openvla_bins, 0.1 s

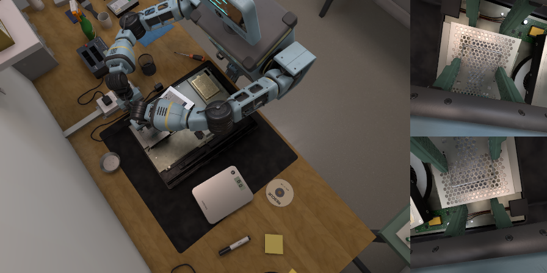R -311 -108 1270, 29 60 75, -79 59 -17, 40. L -268 -60 1229, -9 17 98, 79 -59 18, 62. Base. Camera 1237, -3 -32 -95

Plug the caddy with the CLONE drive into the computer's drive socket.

126 126 129 128 128 128 93 129 130 127 127 129 128 121 128 128 128
